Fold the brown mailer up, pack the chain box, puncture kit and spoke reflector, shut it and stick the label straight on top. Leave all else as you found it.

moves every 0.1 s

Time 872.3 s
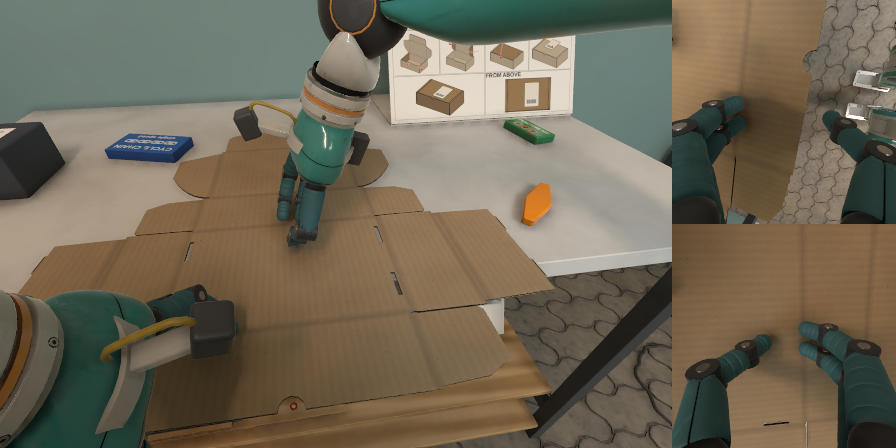C540 R485562325468595504485491598026t500479643i512522646m488523646e571492293 L476564278525590536524531408079t500549645i512453646m488453646e392523230 E492539

Rt500505500i500493498m500492498 L499503502
Rt500506500
Rt500505500 Lm500501501
Rt500502501i500501501m500493499 L498501504
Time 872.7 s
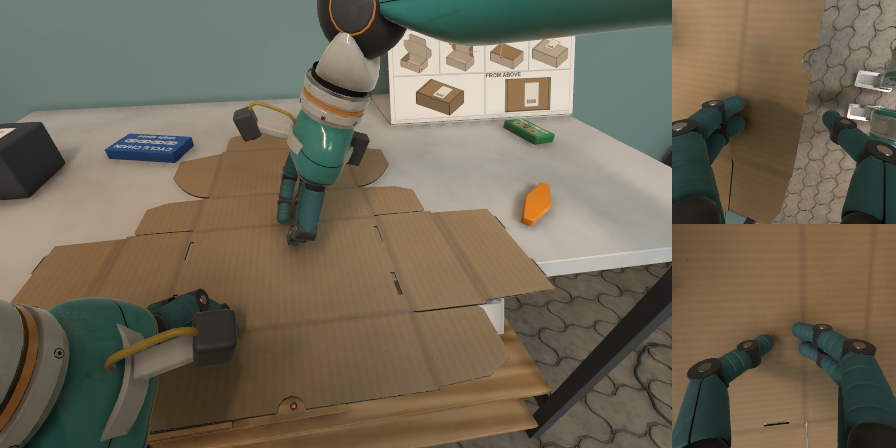C540 R485562325468595505486490598021t500481643i512516644m488522646e570492293 L476564278525589537524531408079t500548645i512453646m488452646e392524230 E492539

R501511501t500500501i500502501m500495499 L497499513
Rt500498502i500503501m500496500 L496496523
Rt500497502i500503501m500497500 L496486525
Rt500496502i500503501 L497475521
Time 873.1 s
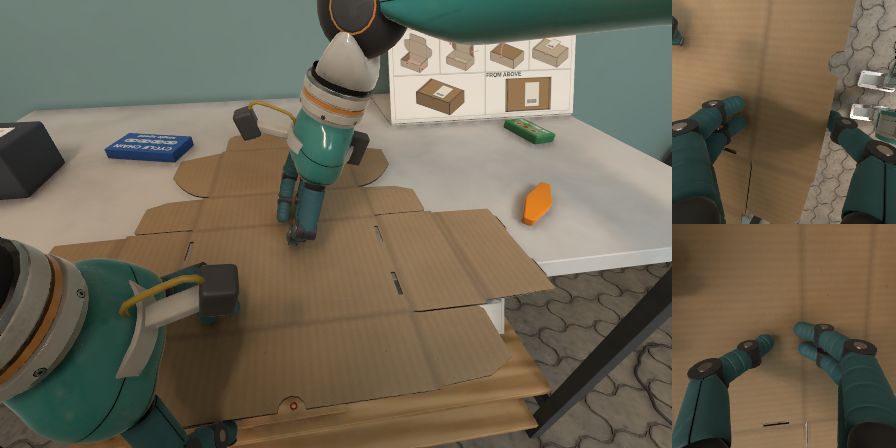C540 R485562325468595505486490599022t500481643i512518645m488522646e571492293 L475563284525590536524531408079t500549645i512453646m488453647e392521234 E492539

Rm500498500 L497470519
R501511500500500500500i500502500 L497468521t500493500e498483521
Rt500494503 L497470526t500490501e499482522
Rm500497500 L497475531t500488501
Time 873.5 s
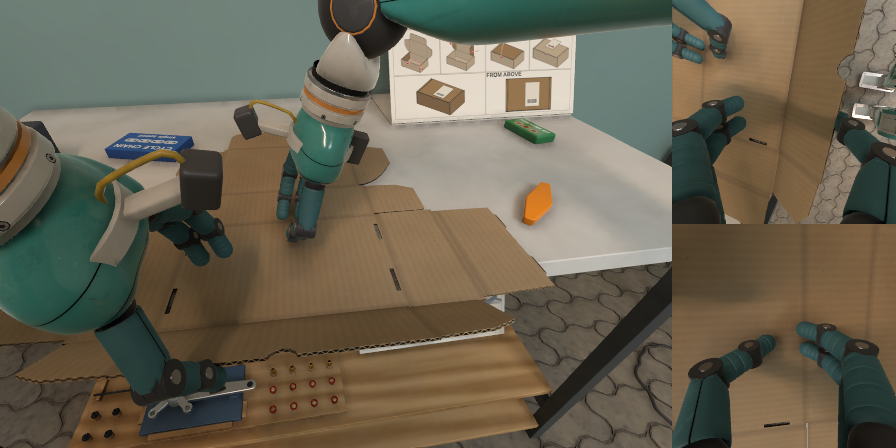C540 R485562326467594506486489598022t500483642i512521646m488523646e571492293 L474550291526590536523530407086t500556645i512453646m488453647e392515242 E492539

R502510498t500495503m500497500 L496483534t500487501
L495490536t500488501
Rt500495502i500499500m500496500 L494499537t500489500
Rm500497500 L494506536
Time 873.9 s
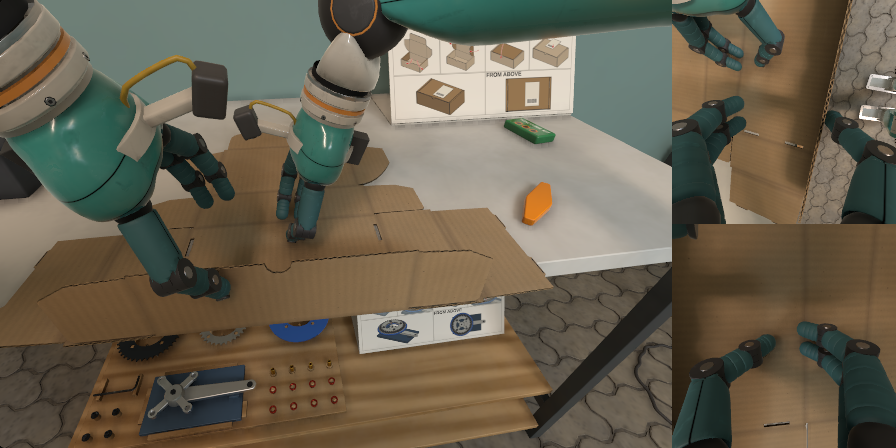C540 R485562326467594506486489598022t500483643i512521646m488524646e571492293 L473545303526590535523530407080t500550646i512453646m488453647e394511248 E492539

Rt500494502i500501500 L494511530t500492500
Rt500493503 L495512523t500497500i500505500m500504499
L497509512t500501500i500512500m500512500
Rt500494503 L499505503i500512500m500512500
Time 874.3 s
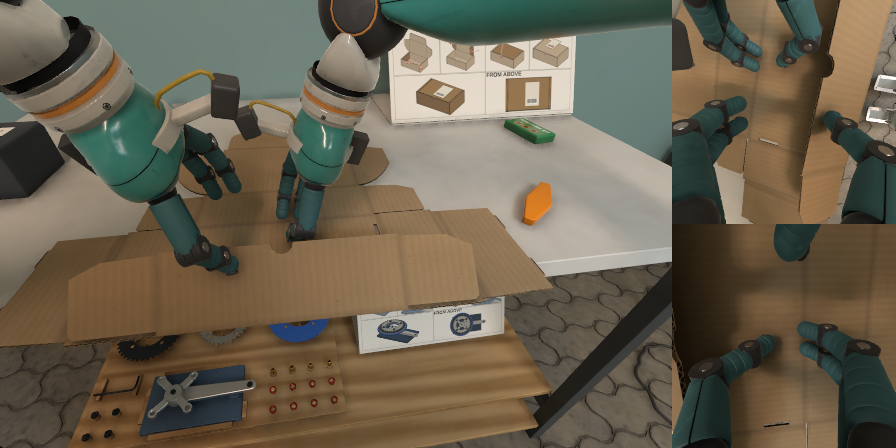C540 R485562326467594506486489598023t500483642i512522646m488523646e571492293 L471549314526590535523530407076t500550645i512457646m488457646e396511250 E492539

Ri500499500 L500504499i500512500m500512500
Rt500495502 L500505496i500512500m500512500
Rt500494502 L501506495t500491500i500504499m500504499
L501506494t500480499i500509498m500510498
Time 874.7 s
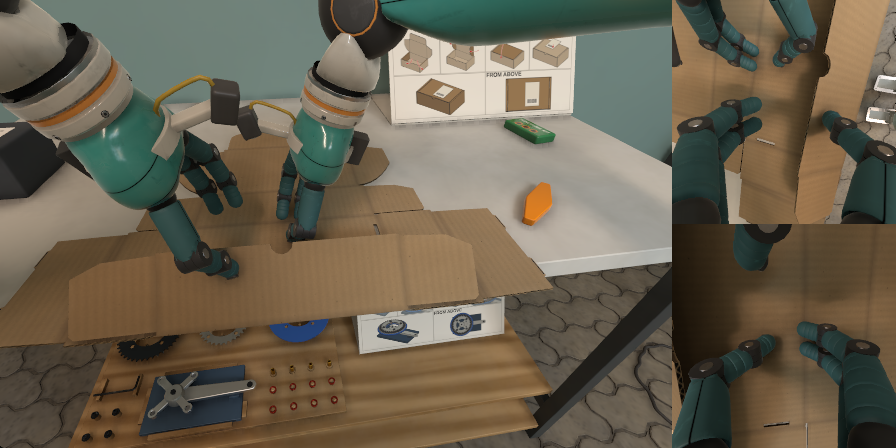C540 R485562326467594506486489598022t500483642i512521646m488523646e571492293 L472550312526590536524530408059t500547645i512471646m488470646e396511249 E492539

Ri500501500 L501505495t500470495i500516495m500517495
L500504497t500469493i500519495m500519495
Ri500500501 L500503499t500472492i500517495m500517495
Rt500495503i500499500m500496500 L499503500t500479494i500508498m500508498
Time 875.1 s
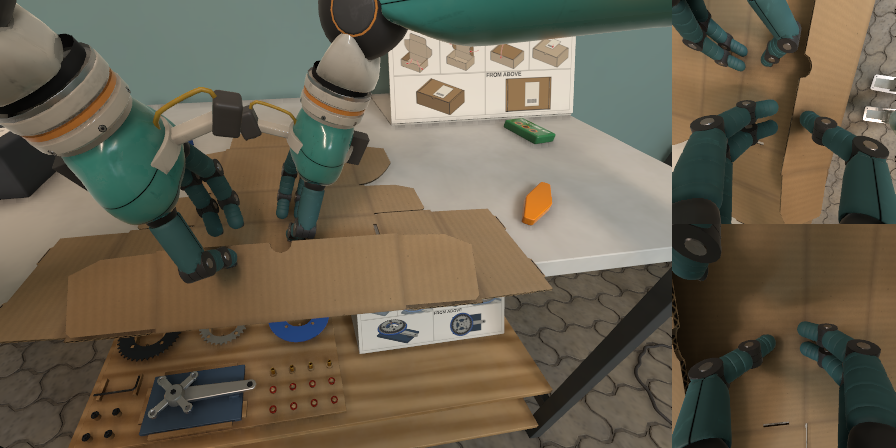C540 R484562326467594506486489598023t500483642i512521646m488524646e571492293 L472550309526590535523529407016t500522641i512489641m488489641e396512248 E492539

L499504501t500506504i500485505m500485505
L499503502t500512506i500482506m500482506
L499504502t500515507
Rt500493502i500501500m500496499 Lt500512505
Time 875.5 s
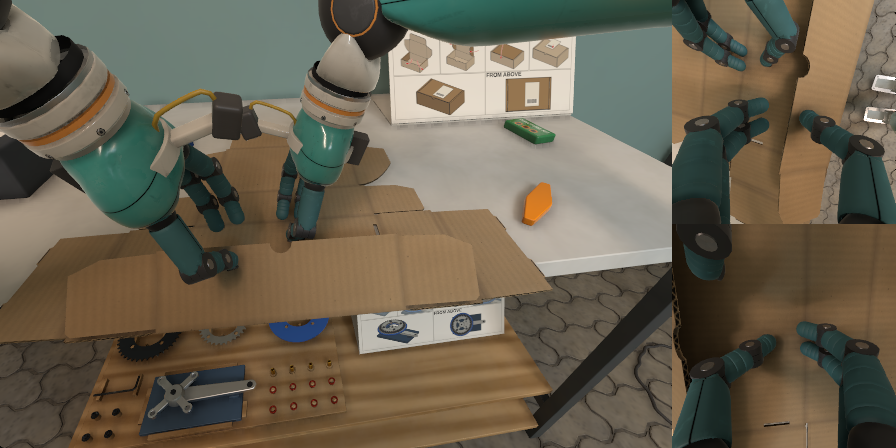C540 R485562326467594506486489598022t500483643i512521646m488524647e571492293 L473550309526590536524530408034t500527645i512476646m488476646e396513248 E492539

Lt500508503
Rm500497500 Lt500504501
Rt500493503 Lt500501500
Rt500495503i500499500m500495500 L499502500t500497499
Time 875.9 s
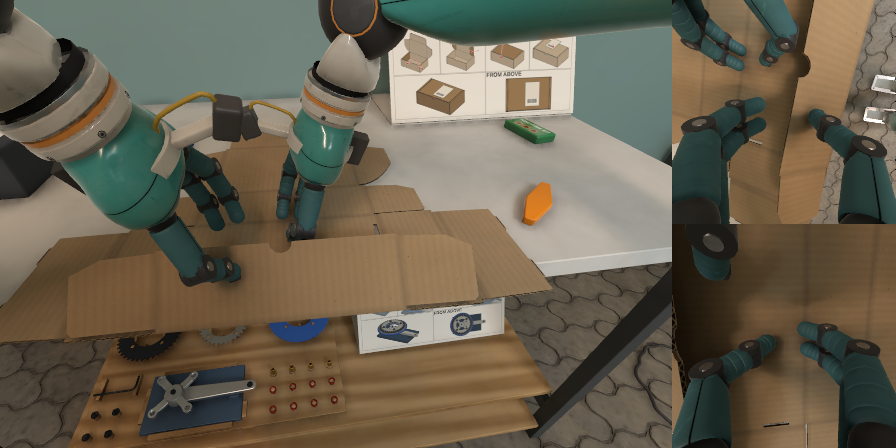C540 R484562326467594506486489598023t500483642i512521646m488524646e571492293 L472551309526590536524530408043t500534648i512474646m488474646e396513248 E492539

Rt500496502 L500499493t500490498i500502500m500503500
L502494485t500485496i500507499m500507499
Rt500495503 L504491474t500480493i500511497m500512497e494500494
Rt500494503m500496500 L506491468499500501500t500489496i500506498m500506498e496500495
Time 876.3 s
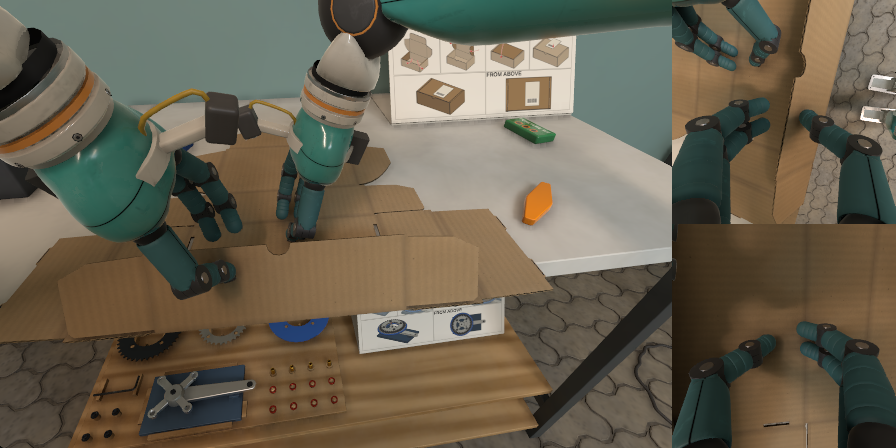C540 R484562326467594506486489598022t500483642i512521646m488524646e571492293 L473549304526590536524530408029t500524645i512478646m488478646e394513246 E492539

Rt500493503i500501500 L510498471494501503500t500496500i500502500m500502500e506501505
R503509498 L515505478489502506500t500501502
R506503498m500497499 L516508485487503507500i500501501m500500501
R511494499i500501500 L515507491488503506500t500498500i500503500m500503500
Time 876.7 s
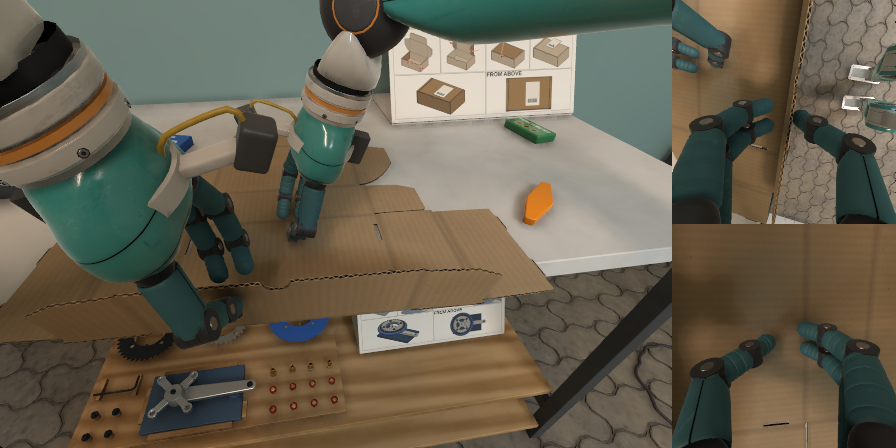C540 R485562325467594505486489598024t500482643i512521646m488524647e572492293 L479549291520595524519520404018t500517644i512482645m488482645e400513251 E492539

R515484501m500498500 L511505494491502505500t500502501i500500501m500500501
R516475502t500498501 L507504495494502504500t500497500i500501500m500502500
R513478501 L503503497t500490497i500507498m500507498
R508487501 Lt500502501i500499501m500499501
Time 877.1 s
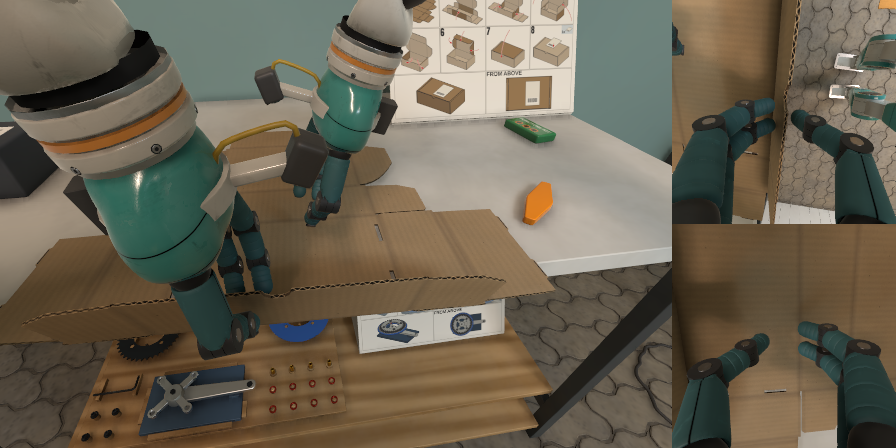C540 R491553326468594506486489598029t500477646i512522646m488522647e578487293 L482551289515598514516512402011t500513644i512484645m488485645e405513255 E492539

R503496500
R501500500 Li500496502
hold
R500500500t500498500i500502500m500502500 L500500500t500499500i500501500m500501500
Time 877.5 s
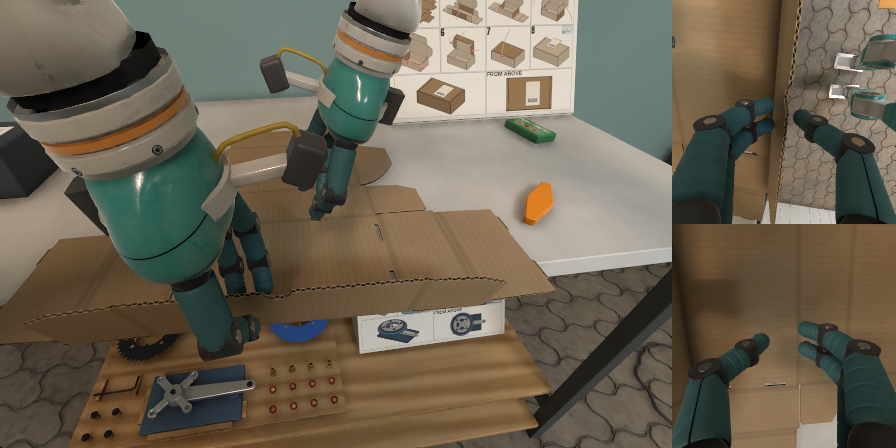C540 R492552326468594505486490598028t500477646i512522646m488522647e579486293 L482551289515598514516512402019t500518645i512482647m488483647e405513255 E492539

R504500503501502502500t500490500i500510500m500510500 Lt500496500i500505500m500505500
R510500508502504505500t500482500i500518500m500518500
R517501515502507509500t500476500i500524500m500524500 Lt500496500i500505500m500505500
R522500520503510512500t500474500i500527500m500527500 Lt500496500i500505500m500505500
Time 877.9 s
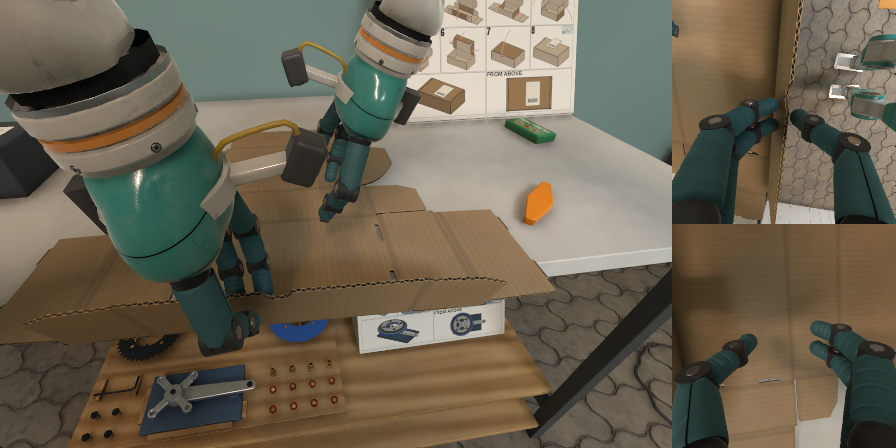C540 R496551330461592510493487599062t500460646i512538647m488538647e585488291 L482551289515598514516512402010t500514645i512487647m488487647e405513255 E492539

R524500522503512513500t500473500i500525500m500527500 Lt500496500i500505500m500505500
R525499522503512513500t500473499i500523500m500523500 Lt500496500i500505500m500505500
R525499523504512514500t500477496i500524496m500524495 Lt500496501i500505500m500506500
R526499523504512514500t500476489i500529488m500527488 Lt500499500i500501500m500502499
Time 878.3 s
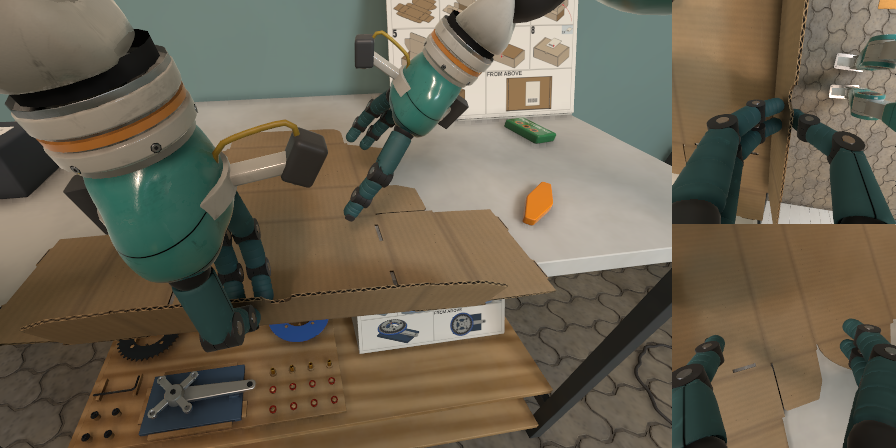C540 R506550340447582522513482597126t500426645i512570647m488570647e598491284 L482551289515598514516512402002t500511646i512492647m488491648e405513255 E492539

R526500523504512514500t500475483i500531483m500530483 Lt500490494i500508496m500509495
R525500523504512513500t500479484i500524485m500524485 Lt500480488i500514492m500516491
R525500523504512513500t500486488e517507485 Lt500476485i500518490m500520489
R524499523504512514500t500494494 Li500516491
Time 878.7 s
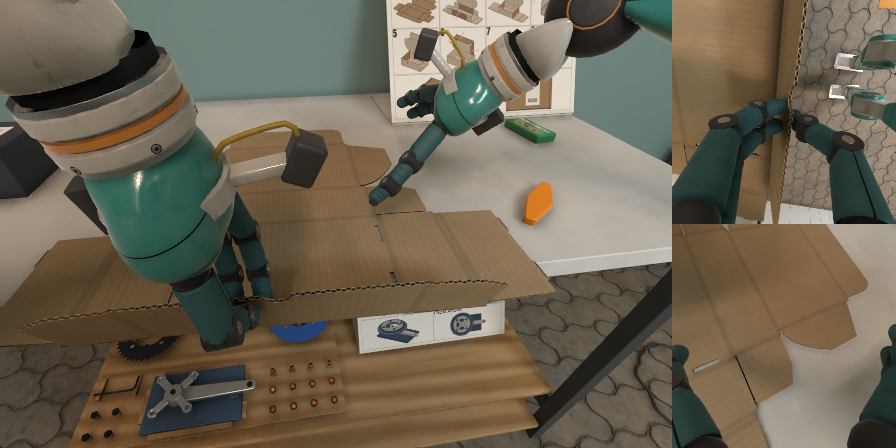C540 R517549350437569537534482592126t500400628i512600630m488601630e606495277 L482551289515598514516512402000t500509644i512495645m488493646e405513255 E492539

R524500523504512514500 Lt500478487i500516492
R524499523504512514500
R524499523504512514500
R524500522504512513500
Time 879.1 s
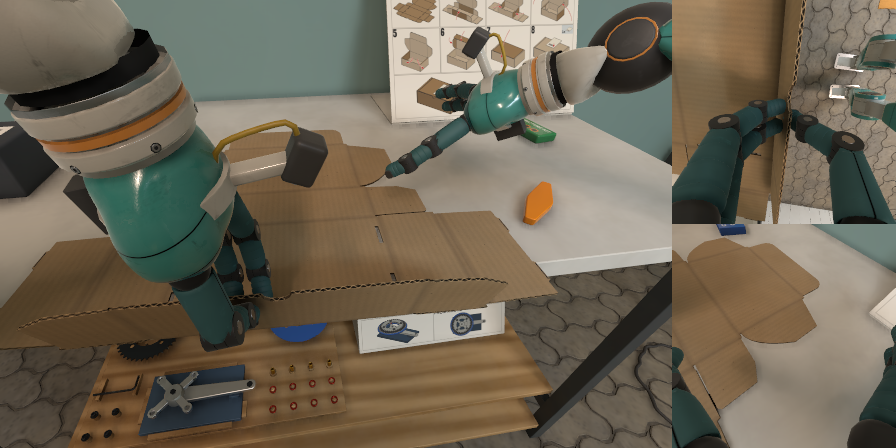C540 R526548360433555550552485584126t500399626i512601630m488601629e609500271 L482551289515598514516512402000t500508644i512495645m488493646e405513255 E492539

R523501522504511512500
R523501522504509511500
R518502517502506508500
R512502511501504504500
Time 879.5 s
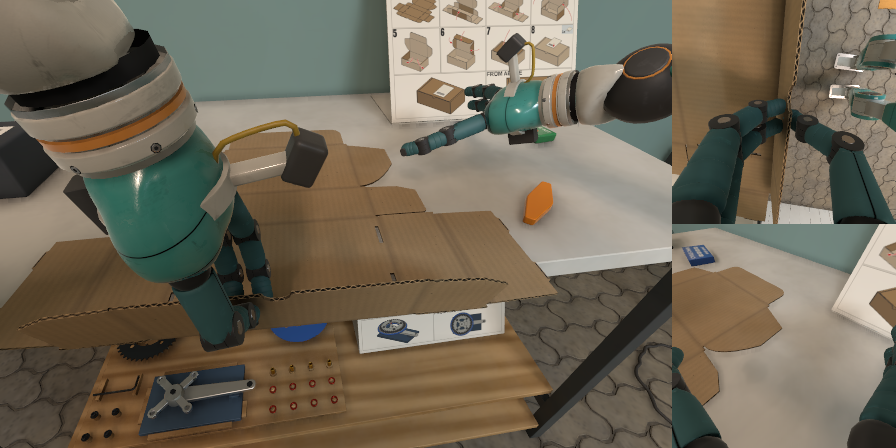C540 R537548370434540563566492575126t500399626i512601630m488601629e607509267 L482551289515598514516512402000t500508644i512495645m488493646e405513255 E492539

R508502507501502502500
R507502506
R506502506500501501500
R506502507
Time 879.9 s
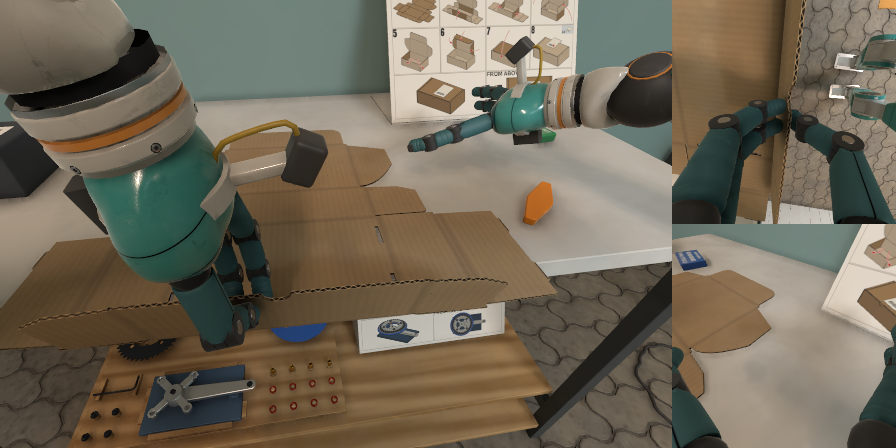C540 R540549373434538565568493573126t500399626i512601630m488601629e605511267 L482551289515598514516512402000t500508644i512495645m488493646e405513255 E492539

R507502507
R506502506
R506502506
R505502505
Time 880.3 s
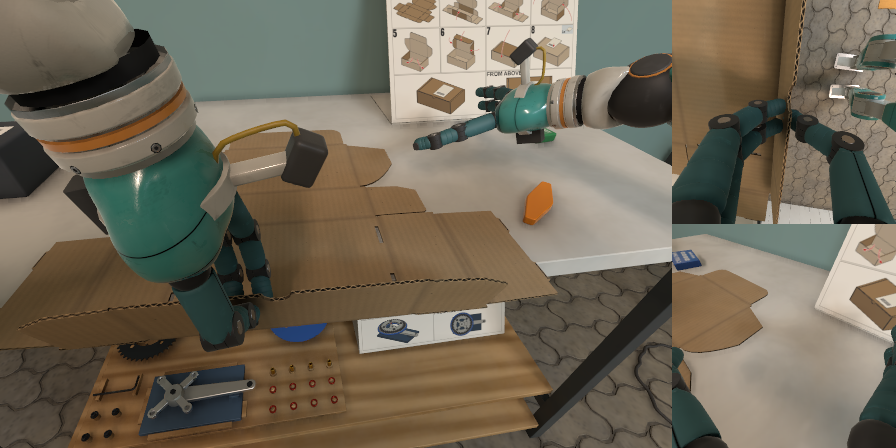C540 R543550376434538565568493573126t500399626i512601630m488601629e603513268 L482551289515598514516512402000t500508644i512495645m488493646e405513255 E492539

R505502505
R505502505
R505502504
R505502504
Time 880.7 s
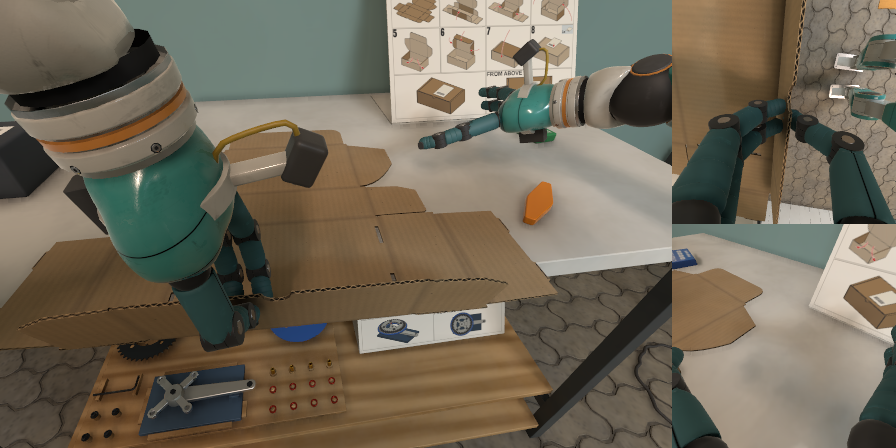C540 R545550378434538565568493573126t500399626i512601630m488601629e601513269 L482551289515598514516512402000t500508644i512495645m488493646e405513255 E492539

R504501504
R504501504
R503501503
R503501502
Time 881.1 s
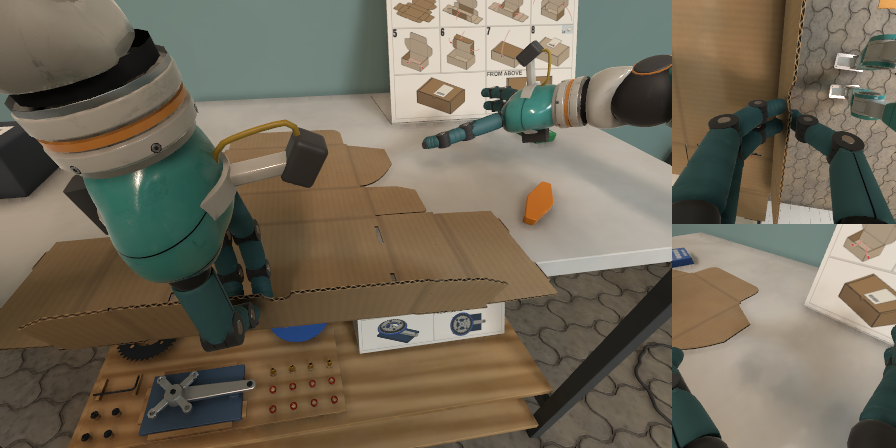C540 R547551379434538565568493573126t500399626i512601630m488601629e600513270 L482551289515598514516512402000t500508644i512495645m488493646e405513255 E492539

R502501502
R502501502
R502501502
hold
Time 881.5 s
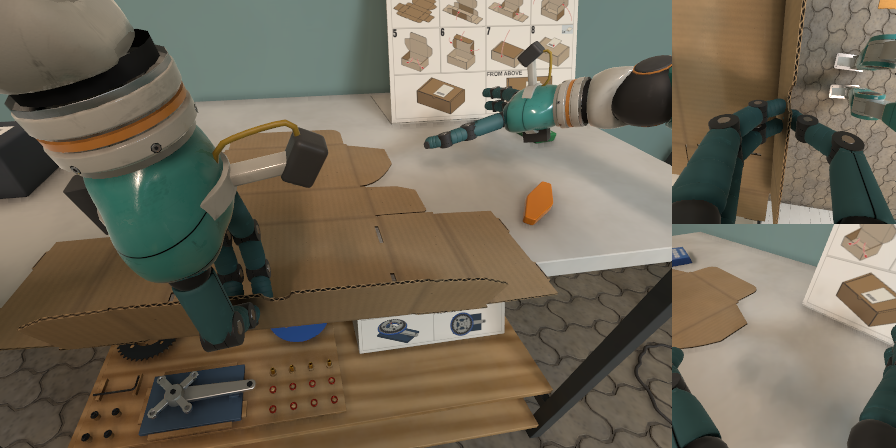C540 R548551380434538565568493573126t500399626i512601630m488601629e599513270 L482551289515598514516512402000t500508644i512495645m488493646e405513255 E492539

R501500501
hold
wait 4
R500500500
R500499500
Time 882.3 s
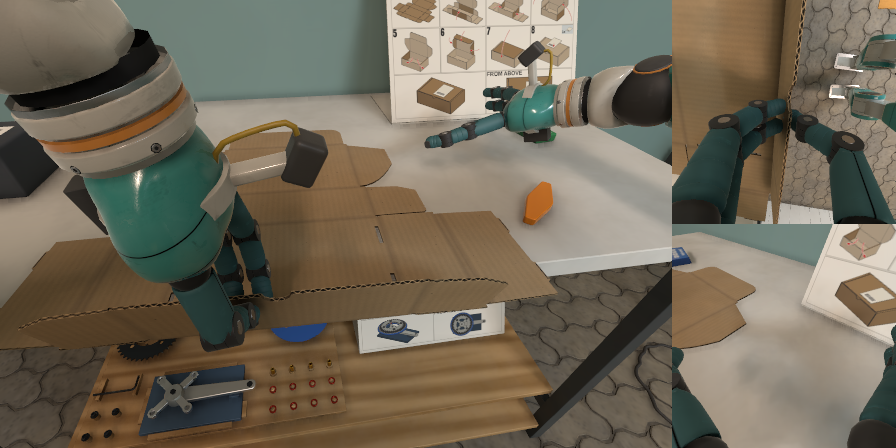C540 R548551380434538565568493573126t500399626i512601630m488601629e599513270 L482551289515598514516512402000t500508644i512495645m488493646e405513255 E492539

hold
hold
L500505497506500501500
L500509495513501502500
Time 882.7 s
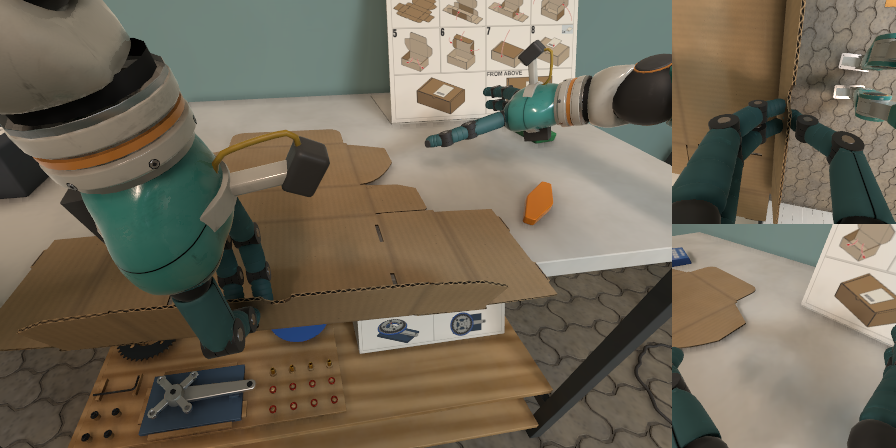C540 R548551380434538565568493573126t500399626i512601630m488601629e599513270 L482551289515597518516515402000t500508644i512495645m488493646e405513254 E492539

L500512493515501502500
L500512494515501502500
L499511494515501502500
R499501501 L499510495513501501500
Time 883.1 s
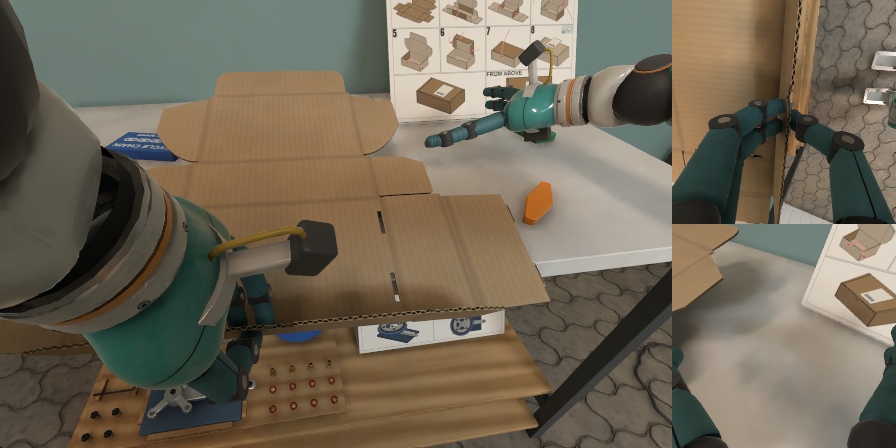C540 R548551380434538565568493573126t500399626i512601630m488601629e599513271 L482555286513591539513537408000t500508644i512495645m488493646e403517249 E492539

R498507501500501500500 L499507497508500501500
R496513502
R496516502500501500500
R495513502
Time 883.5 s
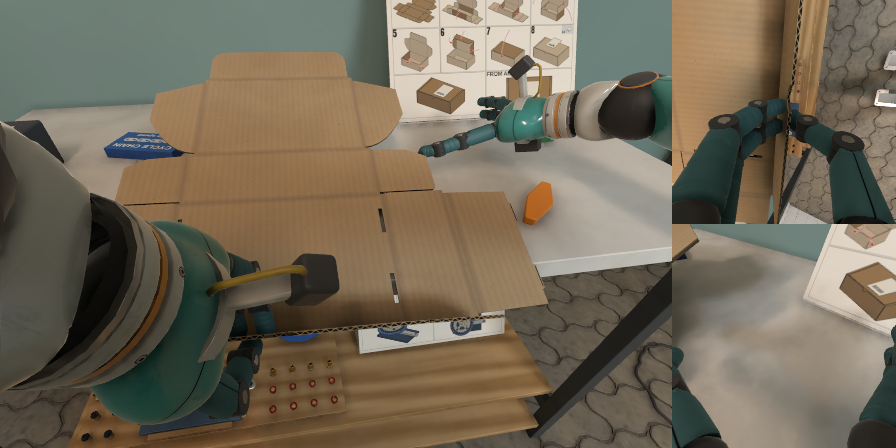C540 R546556381435538566569493572126t500399626i512601630m488601629e596515271 L482556286512588545513544411000t500508644i512495645m488493646e402519247 E492539

R489512501500501500500
R480510501
R470511500
R464510500
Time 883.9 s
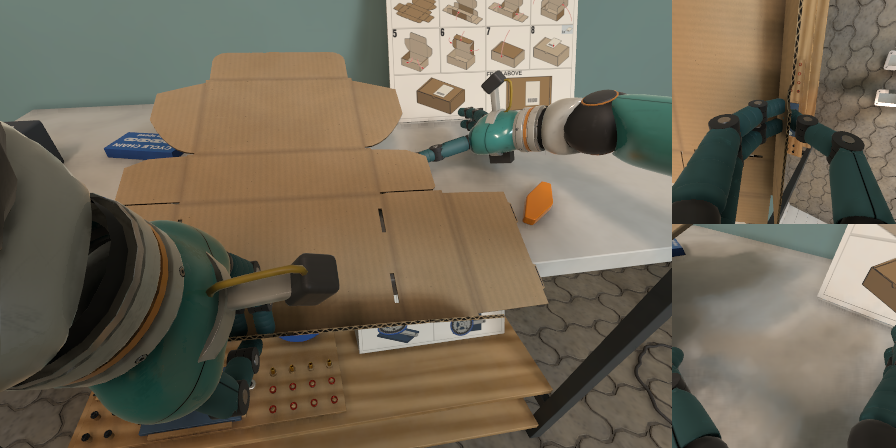C540 R539560381435538566570493572126t500399626i512601630m488601629e590517272 L482556286512588545513544411000t500508644i512495645m488493646e402519247 E492539

R463508499
R466504499e488500505
R467503498
R468502498
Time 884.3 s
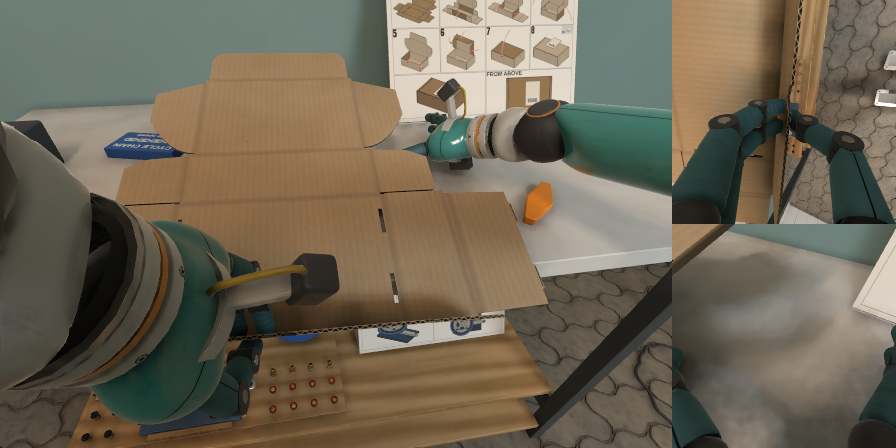C540 R522562381436538567570493571126t500399626i512601630m488601629e584518274 L482556286512588545513544411000t500508644i512495645m488493646e402519247 E492539

R472502498
R480501499 Lt500478487i500515493
R489500499
R496500500
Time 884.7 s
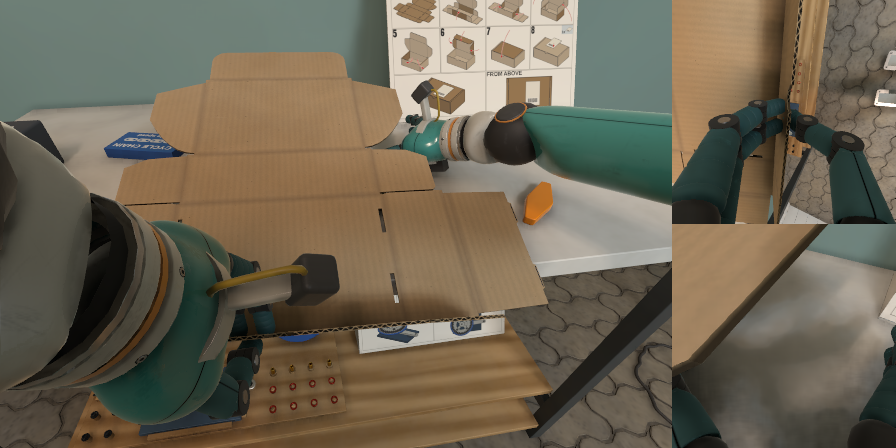C540 R514563380435538567570493571126t500399626i512601630m488601629e580518275 L482556286512588545513544411000t500508644i512494645m488493646e402519247 E492539

hold
hold
L499497504493500499500
L499493507487500498500t500483491i500512495m500515493
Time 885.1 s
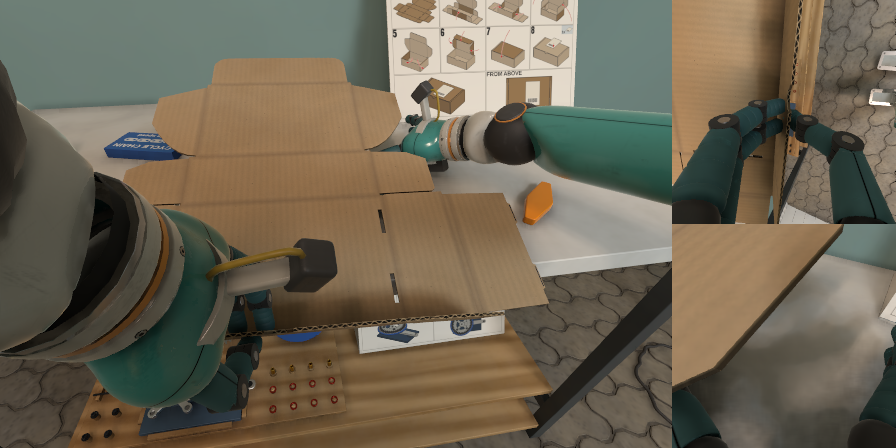C540 R514563380435538566570493572126t500399626i512601630m488601629e580518276 L482556286512590542513540409000t500508644i512494645m488493646e402518248 E492539

L499493506489500499500t500494497i500504498m500505498
L499497503t500501500i500499500m500499500
L500499502497499500500t500502500i500498500m500498500
L500499502t500503500i500497500m500497500
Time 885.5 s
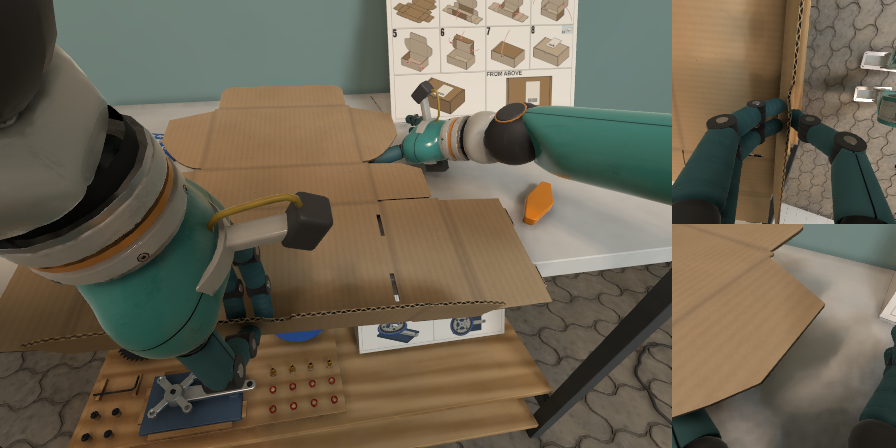C540 R514563380435538566570493572126t500399626i512601630m488601629e580518275 L482554287513594532514530406002t500511644i512493646m488491646e403516251 E492539

L500499502499500499500t500503500i500496500m500496500
L500500502499500499500t500504500i500494500m500495500
Rt500499499 L501501503500500499500t500512501i500486501m500487501
Rt500498499 L502502504502500499500t500520501i500479501m500480501
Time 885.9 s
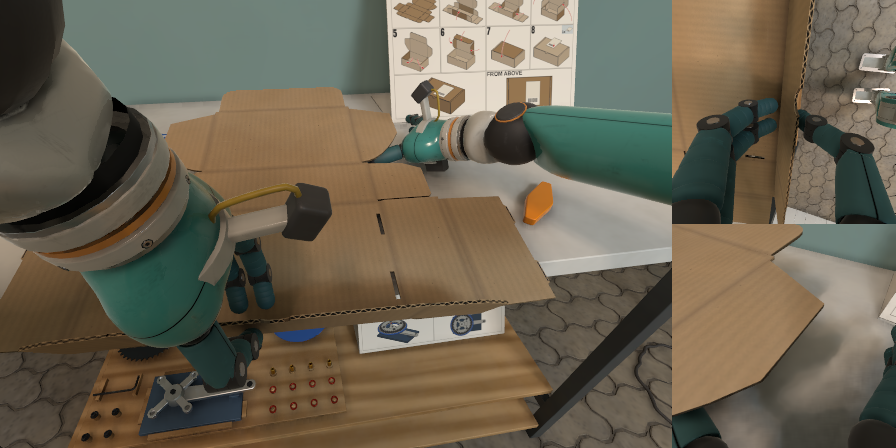C540 R514563380435538567570493572126t500399626i512601630m488601629e580518275 L482554288514594532514530406020t500520645i512483646m488482646e403516251 E492539

L502504504503500499500t500522501i500477501m500478501
L501504503503499499500t500514500
L501504503503499499500t500507500
L502504503503500500500
